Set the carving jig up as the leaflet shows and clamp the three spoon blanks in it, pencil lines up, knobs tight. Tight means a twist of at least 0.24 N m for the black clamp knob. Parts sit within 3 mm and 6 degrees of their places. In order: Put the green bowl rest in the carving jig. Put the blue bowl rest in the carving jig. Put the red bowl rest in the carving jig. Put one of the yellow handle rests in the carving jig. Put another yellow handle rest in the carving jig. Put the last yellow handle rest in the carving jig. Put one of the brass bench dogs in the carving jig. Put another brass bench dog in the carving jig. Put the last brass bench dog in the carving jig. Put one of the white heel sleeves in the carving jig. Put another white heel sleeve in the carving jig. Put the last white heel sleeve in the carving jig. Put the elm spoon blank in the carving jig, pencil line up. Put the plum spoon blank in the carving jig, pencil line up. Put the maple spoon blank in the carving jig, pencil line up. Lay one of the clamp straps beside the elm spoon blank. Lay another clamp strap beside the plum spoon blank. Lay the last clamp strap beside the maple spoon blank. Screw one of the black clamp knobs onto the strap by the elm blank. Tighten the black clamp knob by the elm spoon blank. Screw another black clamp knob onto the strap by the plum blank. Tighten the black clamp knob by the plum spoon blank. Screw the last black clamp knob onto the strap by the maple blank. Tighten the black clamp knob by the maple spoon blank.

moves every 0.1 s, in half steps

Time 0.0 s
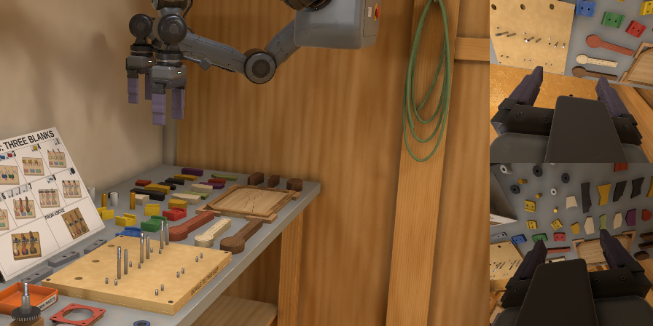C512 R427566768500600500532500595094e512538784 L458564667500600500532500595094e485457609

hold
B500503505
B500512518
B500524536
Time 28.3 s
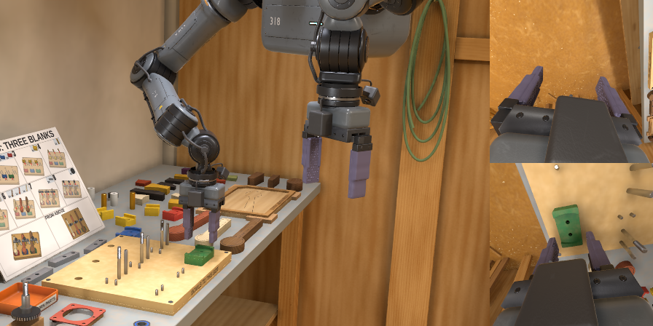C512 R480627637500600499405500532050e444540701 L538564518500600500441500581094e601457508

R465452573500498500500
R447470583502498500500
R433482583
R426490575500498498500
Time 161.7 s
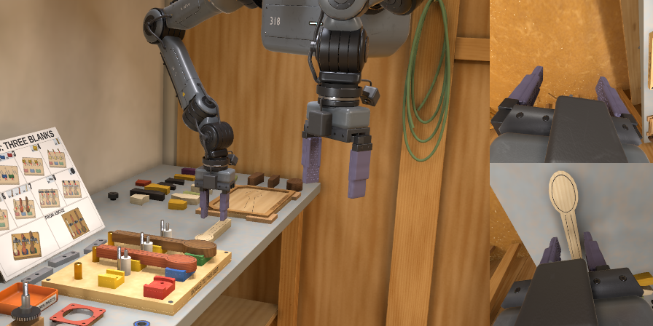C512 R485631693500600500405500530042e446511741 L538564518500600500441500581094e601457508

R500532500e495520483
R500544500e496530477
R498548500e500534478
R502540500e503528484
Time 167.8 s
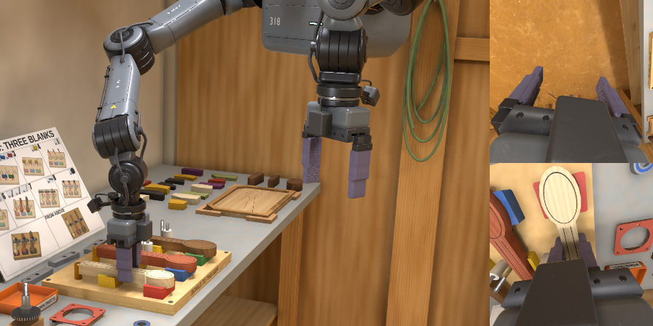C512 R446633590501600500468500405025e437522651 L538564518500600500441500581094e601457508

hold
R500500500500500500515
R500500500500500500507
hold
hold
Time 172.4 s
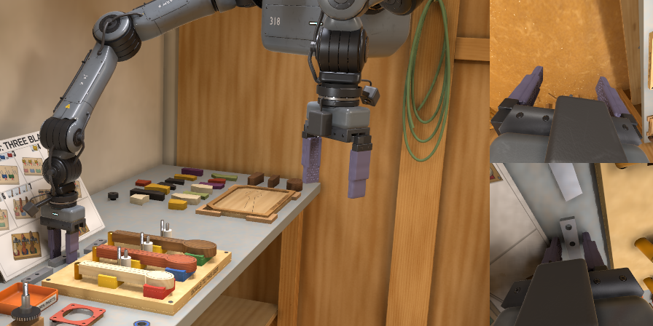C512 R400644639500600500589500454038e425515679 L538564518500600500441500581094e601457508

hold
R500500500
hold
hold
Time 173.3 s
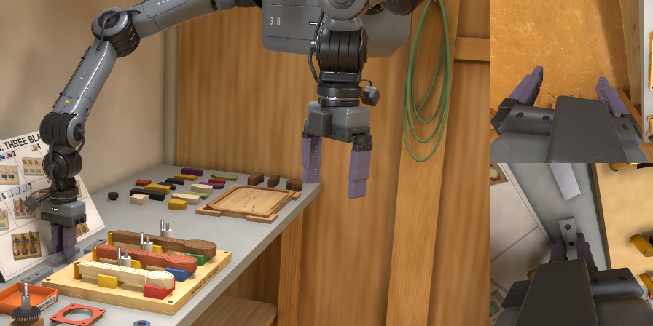C512 R401639639500600500589500454021e423512681 L538564518500600500441500581094e601457508

R549436510500494500500
R571440514500492500500
R582444516500492500500
R588450519500494498500
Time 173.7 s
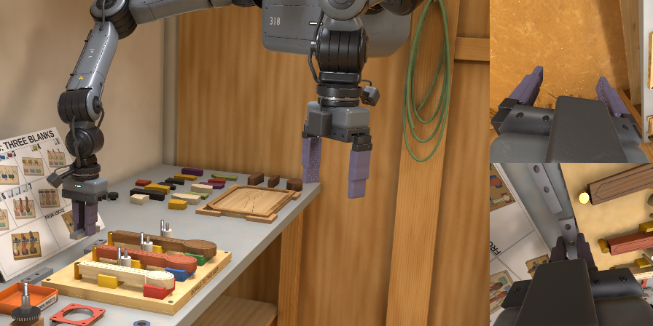C512 R415626642499600500591501458021e420502694 L538564518500600500441500581094e601457508

R590454520500494498500e499476536
R594458518500494498500e500480531
R596464519500494500500e502488523
R596468521500492500500e501492515
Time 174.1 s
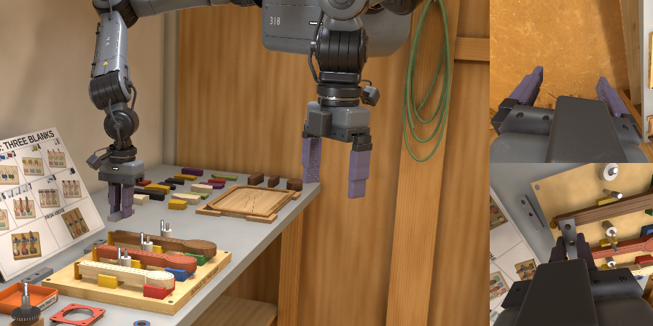C512 R435616646499600500593501462021e420498701 L538564518500600500441500581094e601457508

R596474521500492498500
R586488517500494498500
R575506515500496500500
R543520508
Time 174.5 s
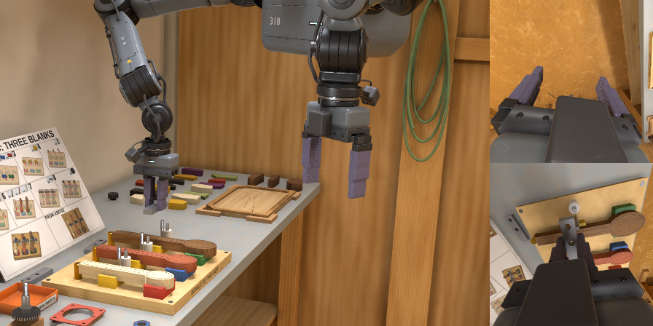C512 R454614650499600500594501467021e421500702 L538564518500600500441500581094e601457508

R516524503500498500500
R500516500
hold
hold
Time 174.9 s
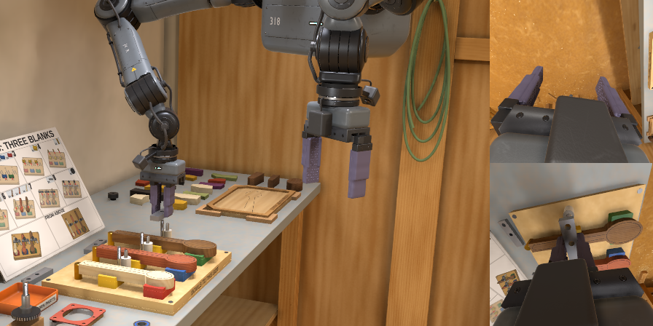C512 R456617651499600500595501468021e421502700 L538564518500600500441500581094e601457508

R500500500
hold
R500504498500500498500
R500508498
R500510498
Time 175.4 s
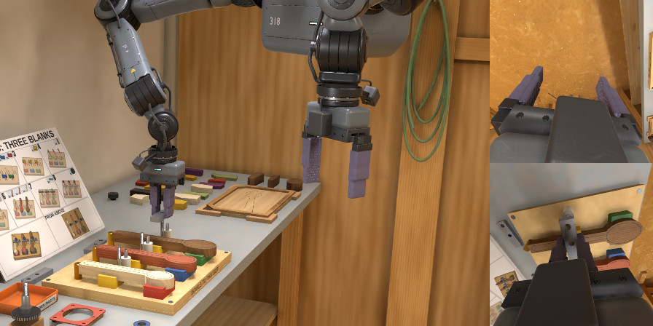C512 R456618651500600500595500468021e422503700 L538564518500600500441500581094e601457508

R500512500
R498512500
R500512500
R500518500
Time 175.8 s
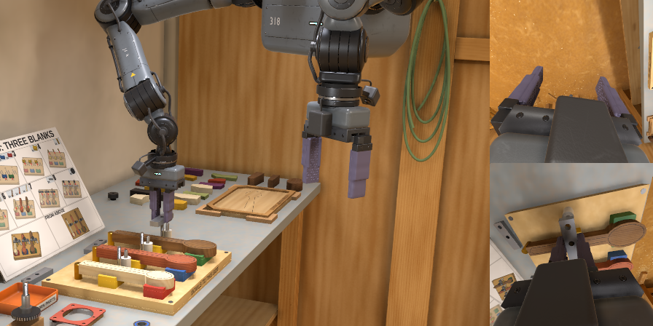C512 R456621650500600500595500468021e422504699 L538564518500600500441500581094e601457508

R500524500
R500526500
R500524500
R500520500e507518503
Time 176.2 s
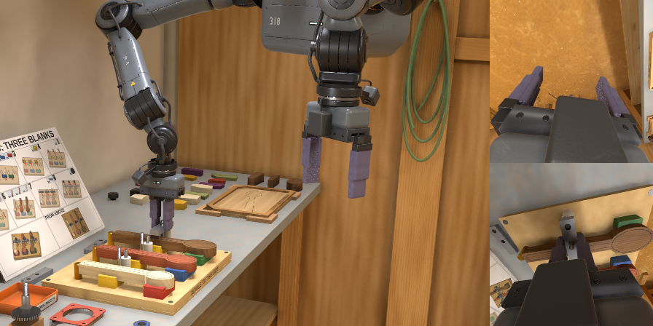C512 R456626650500600500595500468021e423508698 L538564518500600500441500581094e601457508

R500514500e509518508
Re507512507
R500502500
hold
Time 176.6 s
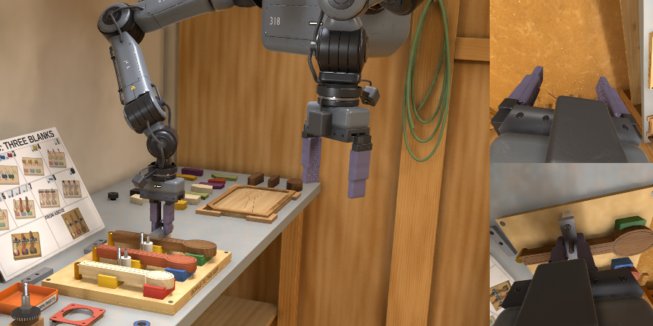C512 R456628650500600500595500468021e424510700 L538564518500600500441500581094e601457508

hold
R500502500500500500514
R500502500500500500507
hold
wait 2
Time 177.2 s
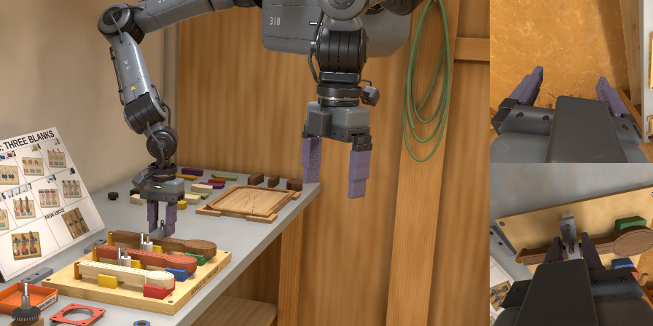C512 R456628650500600500595500468028e424510699 L538564518500600500441500581094e601457508

hold
hold
hold
R500490500
R500470500
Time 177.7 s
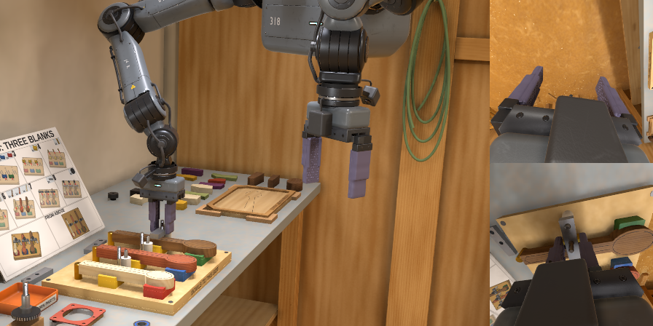C512 R456626650500600500595500468028e424510700 L538564518500600500441500581094e601457508

R494446501
R485426505502498500500
R459438512502496500510
R426474522500496500500
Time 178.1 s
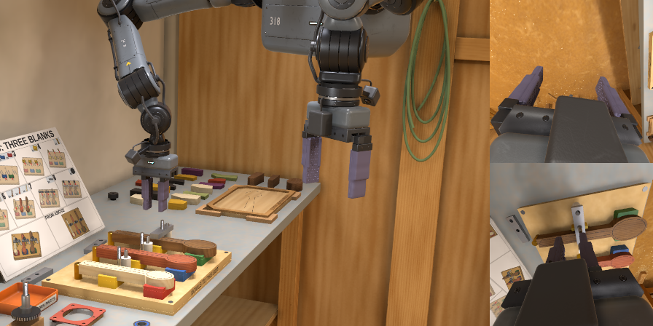C512 R450614652500600500595500469028e422502705 L538564518500600500441500581094e601457508

R404506530500496500500
R399524529500496500500
R401534528500496500500e502490513
R403542528500494500500
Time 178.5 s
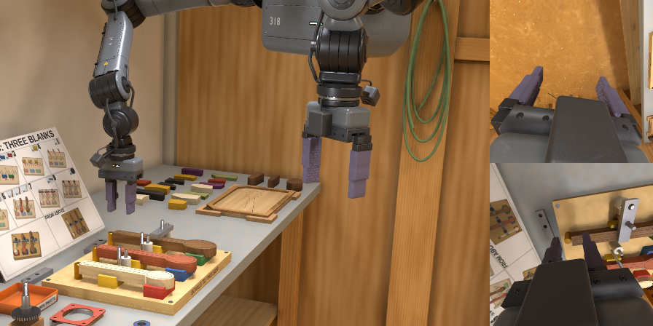C512 R428619659500600500596500473038e423498712 L538564518500600500441500581094e601457508

R411548526500494502500
R431556521
R453552513498498500500
R476542506
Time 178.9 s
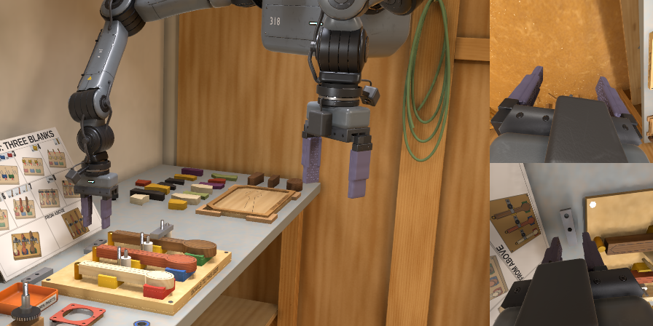C512 R414631663500600500597500475038e423502709 L538564518500600500441500581094e601457508

R494526501500498502500
R500512500
hold
hold
hold
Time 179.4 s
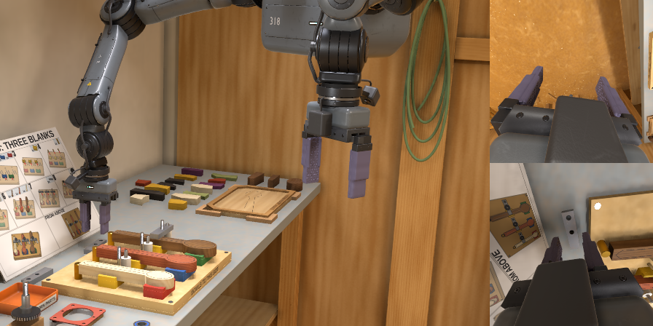C512 R414633663499600500597500476038e424504708 L538564518500600500441500581094e601457508

R500512500
R500526500
R502538500
R500540500
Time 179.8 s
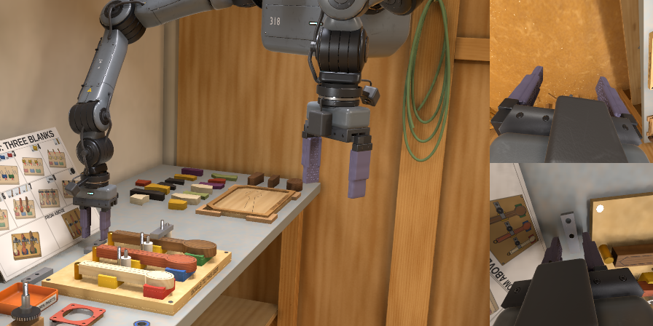C512 R414638663499600500597500476038e424507705 L538564518500600500441500581094e601457508

R500532500
R500522500
hold
R500504500
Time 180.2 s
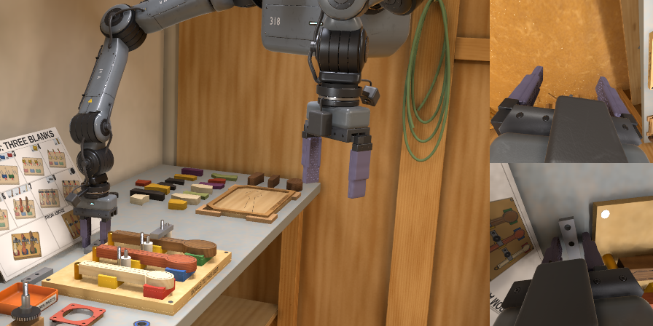C512 R414643663500600500597500476038e425511703 L538564518500600500441500581094e601457508

R498500500500500500462
R500500500
hold
hold
hold
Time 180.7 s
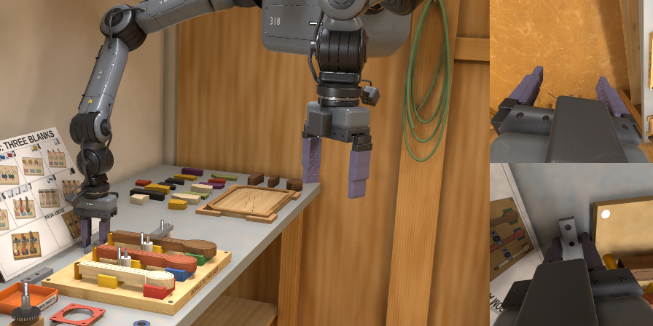C512 R414644663500600500597500476029e425511702 L538564518500600500441500581094e601457508

hold
hold
hold
R500496500
R500482500
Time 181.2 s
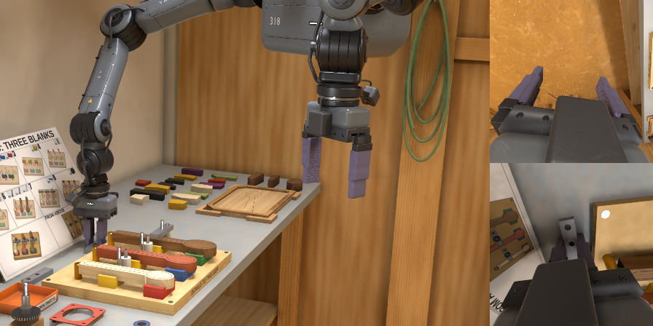C512 R414643663500600500597500476021e425511703 L538564518500600500441500581094e601457508

R500462500
R505438495
R513422484500502500500
R527422467500504500500e491458513
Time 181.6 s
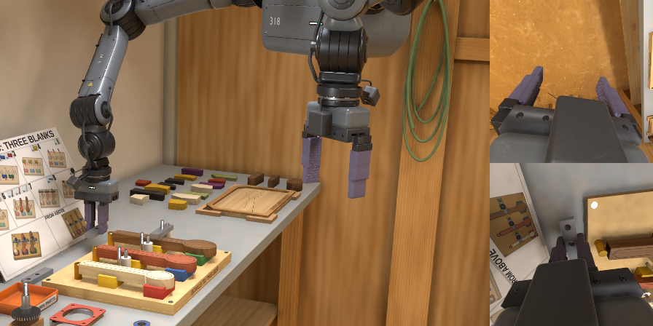C512 R415631661499600500597501475021e424503709 L538564518500600500441500581094e601457508

R544430452500504498500
R555440439500504498500
R560450434500504500500
R562460431502504500500
